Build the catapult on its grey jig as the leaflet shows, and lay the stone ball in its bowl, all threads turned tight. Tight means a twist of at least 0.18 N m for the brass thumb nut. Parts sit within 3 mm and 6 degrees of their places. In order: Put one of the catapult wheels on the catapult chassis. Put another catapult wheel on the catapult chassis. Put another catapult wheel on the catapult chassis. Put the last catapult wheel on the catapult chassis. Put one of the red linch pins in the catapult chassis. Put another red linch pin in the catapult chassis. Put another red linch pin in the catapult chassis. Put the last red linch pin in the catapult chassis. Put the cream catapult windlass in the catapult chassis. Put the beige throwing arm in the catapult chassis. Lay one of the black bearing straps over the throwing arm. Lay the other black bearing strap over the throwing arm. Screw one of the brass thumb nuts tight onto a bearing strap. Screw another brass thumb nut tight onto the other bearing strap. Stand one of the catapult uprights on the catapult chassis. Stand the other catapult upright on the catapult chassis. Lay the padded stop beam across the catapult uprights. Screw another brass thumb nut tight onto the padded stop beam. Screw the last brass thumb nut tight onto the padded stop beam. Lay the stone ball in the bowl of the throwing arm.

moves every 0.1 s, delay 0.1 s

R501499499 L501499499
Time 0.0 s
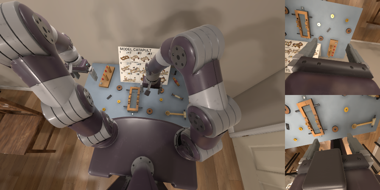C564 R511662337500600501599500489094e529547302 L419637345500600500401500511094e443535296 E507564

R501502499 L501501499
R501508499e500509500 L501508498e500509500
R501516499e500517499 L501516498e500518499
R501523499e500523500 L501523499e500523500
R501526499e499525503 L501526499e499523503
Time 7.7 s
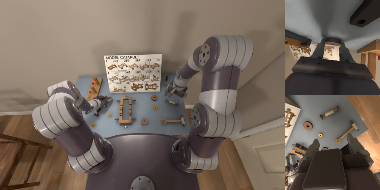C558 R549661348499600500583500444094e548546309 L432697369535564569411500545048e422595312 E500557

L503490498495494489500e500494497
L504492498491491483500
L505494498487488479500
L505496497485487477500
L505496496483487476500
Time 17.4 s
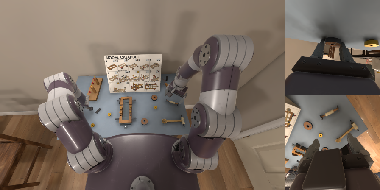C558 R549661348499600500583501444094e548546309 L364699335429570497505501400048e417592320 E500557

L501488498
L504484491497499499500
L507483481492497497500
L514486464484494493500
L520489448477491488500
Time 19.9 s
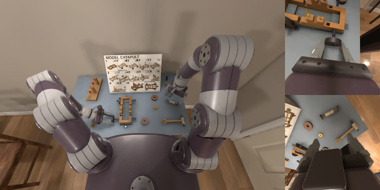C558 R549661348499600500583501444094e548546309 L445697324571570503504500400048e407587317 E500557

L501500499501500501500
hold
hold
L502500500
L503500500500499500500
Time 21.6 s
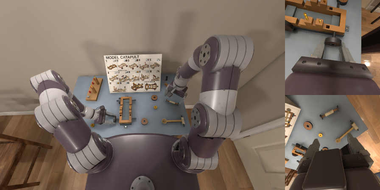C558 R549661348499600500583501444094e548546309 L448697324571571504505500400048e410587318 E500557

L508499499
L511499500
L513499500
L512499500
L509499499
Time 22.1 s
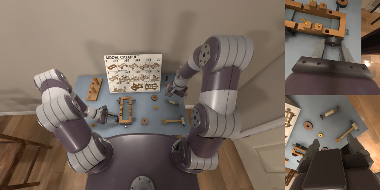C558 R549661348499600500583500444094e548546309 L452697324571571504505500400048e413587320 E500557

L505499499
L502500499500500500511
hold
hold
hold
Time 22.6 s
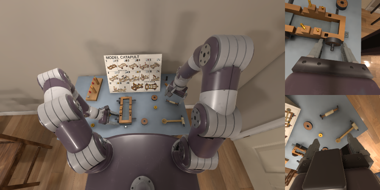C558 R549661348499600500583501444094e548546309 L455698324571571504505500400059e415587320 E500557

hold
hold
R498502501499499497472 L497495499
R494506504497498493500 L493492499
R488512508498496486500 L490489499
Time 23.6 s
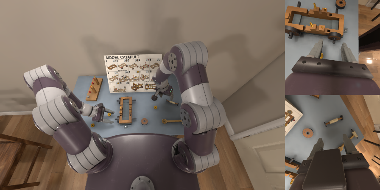C558 R539671357538592509583471452066e529558317 L446689325568573503499505400059e412578316 E500557

R473518526532491494500 L466476518514530513500
R473518524533492501500 L466476518514531515500
R476520519529492506500 L465476519513531517500
R480522514522493508500 L464475520512530518500
R489520507512496506500 L464475520511529520500
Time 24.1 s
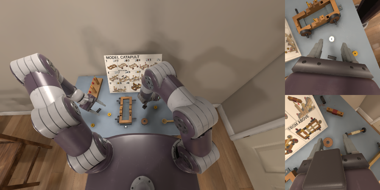C558 R525681370541569559587490452066e514576316 L427676335547588493447521418059e418564313 E500557

R497515501505498503500 L464476520511528521500
R501508498 L466477520510525521500
L470479517509521519500
R501499499 L479484513507515514500
L487490508504509509500
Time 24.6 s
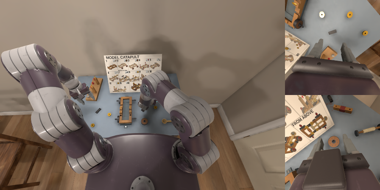C558 R522688372535564568589500454066e512585316 L408664345509600497411507456059e426554308 E500557

L494495504502504505500
hold
hold
hold
hold
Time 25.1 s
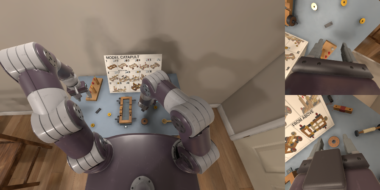C558 R522688372535564568589500455066e512585316 L404662348500600500407500463059e427552307 E500557

hold
L502499499
hold
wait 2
R502505503e504508498 Le500499500
R504511506e507515499 Le500499501
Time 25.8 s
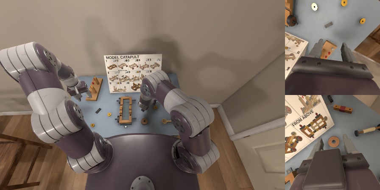C558 R522688372535564568589500455066e512585316 L404662348500600500407500463059e427552307 E500557

R505515505e506518500 Le500499501
R503516503e504519500 Le500499501
R502515501501500501500e502517499 Le500499501
R501513499e501514499 Le500499501
R501507498
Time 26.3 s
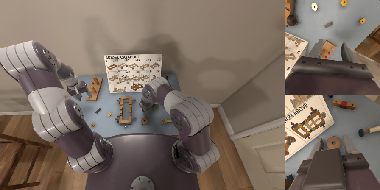C558 R523696375535564569589500454066e514594316 L404662347500600500407500463059e427551307 E500557

R501501499500499500500
R501499499
hold
hold
R500499499500500500460
R501499499500500500460
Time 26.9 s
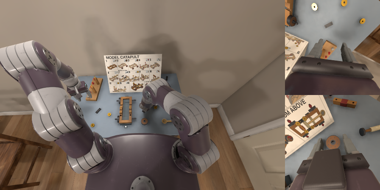C558 R523698375534564569589500455066e515596315 L404662347500600500407500463059e427551308 E500557

R501500499500500500460
R501500499500500500490
R501499499500500500490
R501499499500500500490
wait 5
R501494500
R501489498
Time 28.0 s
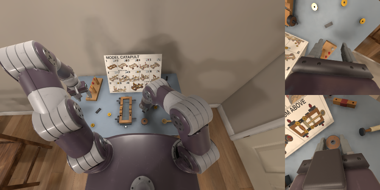C558 R523698375535564569589500455049e515596315 L404662347500600500407500463059e427551308 E500557

R500485492498502499500e500487492
R500484483495504496500e498484488
R501486466489507493500e488479490 Le499500502
R501488450483510491500
R500490441478513492500
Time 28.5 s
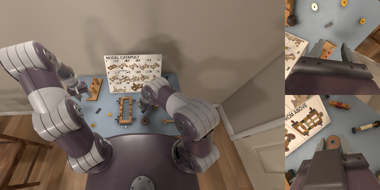C558 R523692367541567562587492451049e513588311 L404662348500600500407500463059e427552308 E500557

R499490437474516495500
R496491437472518500500
R492492440472520504500
R486493447473521509500
R479495457474521513500
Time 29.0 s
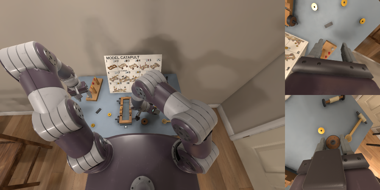C558 R521687335556582514570462440049e506575308 L405662348500600500407500463059e427552308 E500557

R471498476478522517500
R466501495482524519500
R470503511486526521500
R476505521490527522500
R480506528495526523500
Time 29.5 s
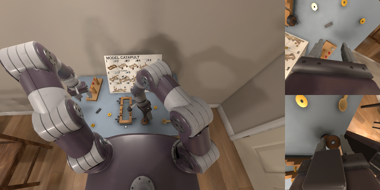C558 R507686326524590464555457429049e512575318 L405662348500600500407500463059e427552308 E500557

R482505532499526523500
R483505536502526523500
R484506540505525524500
R486506545510524524500
R487506547513523522500
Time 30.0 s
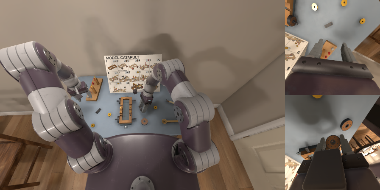C558 R497689343468587463532473409049e527582328 L404662347500600500407500463059e427552308 E500557

R490508544514521519500
R493511537513517514500
R497513522509510508500
R500513508505504503500
R500507502
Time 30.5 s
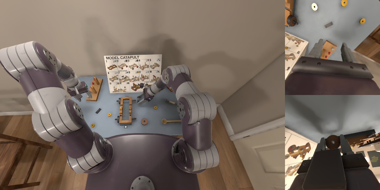C558 R491695363436577495506498400049e535591331 L404662347500600500407500463059e427552308 E500557

R500502499
hold
hold
R498500499
R496500498
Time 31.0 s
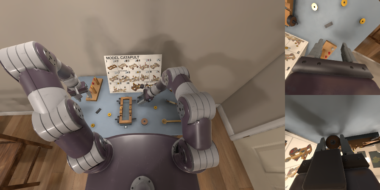C558 R491697364436577497505500400049e535593331 L404662347500600500407500463059e427552308 E500557

R495500498
R496499499
R497499499
R497499499
R497499499
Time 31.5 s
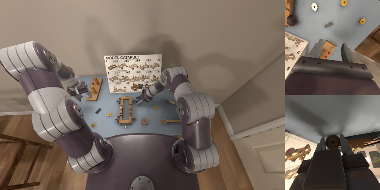C558 R489697364436577497505500400049e533593331 L404662347500600500407500463059e427552308 E500557

R497499499
hold
hold
hold
hold
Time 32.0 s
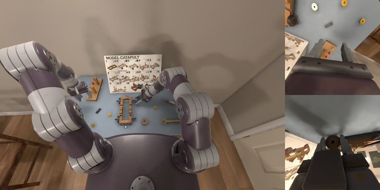C558 R487697364436577497506500400049e532593331 L404662347500600500407500463059e427552308 E500557

R497499499
R492499499
R489499499
R488499498
R489499498
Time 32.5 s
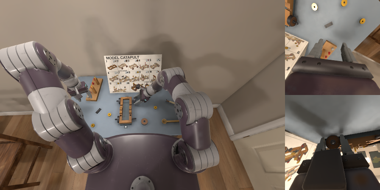C558 R483697363436577497505500400049e530594330 L404662347500600500407500463059e427552308 E500557

R491499498
R495499499
R499499499500500500511
hold
hold
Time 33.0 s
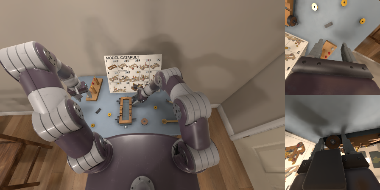C558 R480697363436577497506500400060e528594330 L404662347500600500407500463059e427552308 E500557

hold
hold
hold
hold
R504496499
R508492500
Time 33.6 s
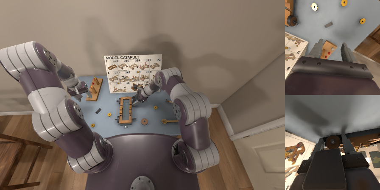C558 R480697363436577497506500400060e528594330 L404662347500600500407500463059e427552308 E500557

R511488500
R512485499499500501506
R512484497496505501500
R511484495491511500500
R509486490485517500500
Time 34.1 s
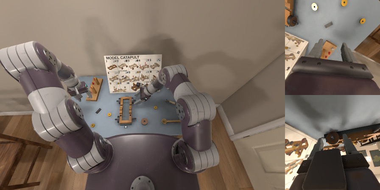C558 R485691363435576497502498400066e532588329 L404662347500600500407500463059e427552308 E500557

R507488487480521500500
R506490485477524500500
R506491485476525500500
R506492484476524500500
R506493484476524500500
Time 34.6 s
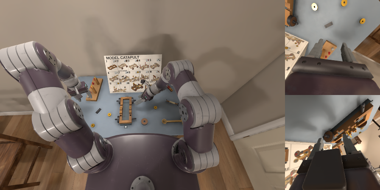C558 R489684356434575495460459418066e535580327 L404662347500600500407500463059e427552308 E500557

R506494484476524500500
R507495483476525500500
R507496483476525499500
R507496483477524499500
R507497482477524499500
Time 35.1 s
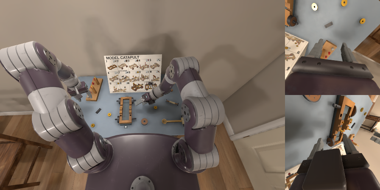C558 R492682348432573493434435463066e537576327 L404662347500600500407500463059e427552308 E500557

R507498482476524499500
R507499483476524499500
R507500483477524499500
R507500482476524499500
R507500482476524498500
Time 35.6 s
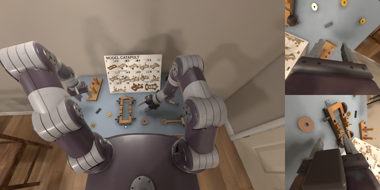C558 R496682339430571494430434526066e539574326 L404662347500600500407500463059e427552308 E500557

R507501483476524498500
R507502483477524499500
R507502483477524499500
R507502483477524498500
R507504483476524498500
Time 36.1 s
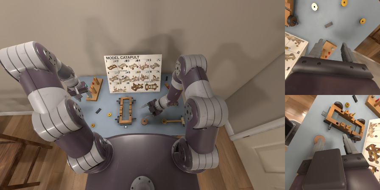C558 R499683331429570494454460579066e542574327 L404662347500600500407500463059e427552308 E500557

R506506483477524499500
R506510486480521499500
R505514488483517499500
R503516493490510499500
R501514497
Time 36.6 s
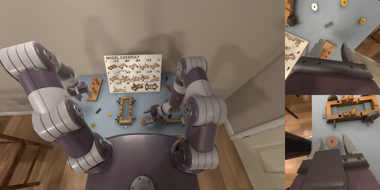C558 R502687323429570495491497600066e544578329 L404662348500600500407500463059e427552308 E500557

R501508499
hold
hold
R500499499
R499500499
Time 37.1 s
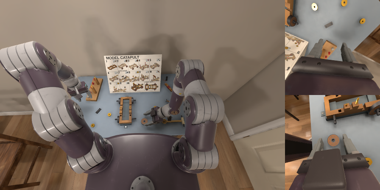C558 R503692323429570496494500600066e545582331 L404662347500600500407500463059e427552308 E500557

R495502498
R492505498501500500500
R493510499
R496513499
R499513499
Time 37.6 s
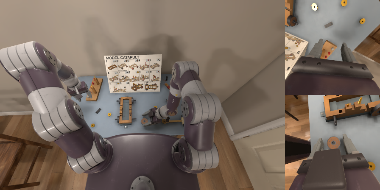C558 R500695322429570496493499600066e541585331 L404662348500600500407500463059e427552308 E500557

R501511499
R501507499
hold
hold
hold
R501499499500500500460
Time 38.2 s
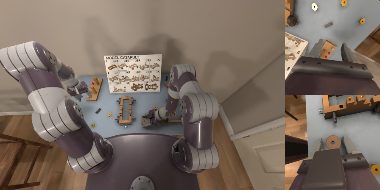C558 R499699322429570496494499600066e541590333 L404662347500600500407500463059e427552308 E500557

R501499499500500500460
R501499499500500500460
R500499499500500500490
R500499499500500500490
R501499499500500500490
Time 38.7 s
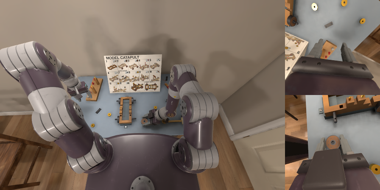C558 R499699322429570496494499600048e541590332 L404662347500600500407500463059e427552308 E500557

hold
hold
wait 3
R500494499
R500489500501500500500
R500486500504496500500
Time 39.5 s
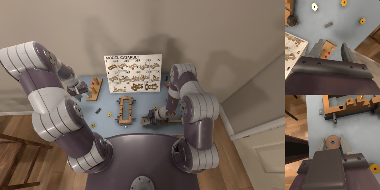C558 R499698322429571496494499600048e541589332 L404662347500600500407500463059e427552308 E500557

R500485500509492501500
R499488499515486501500
R499492500520480502500
R499495500522477502500
R499495501524476501500
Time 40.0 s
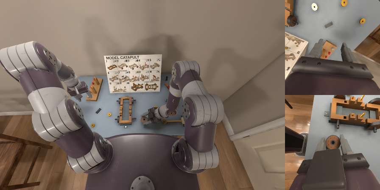C558 R499692323429570497470474592048e540583329 L404662348500600500407500463059e427552308 E500557

R498495500524476501500
R498495500524476501500
R498495500524476501500
R498496501524476502500
R498496501524476502500
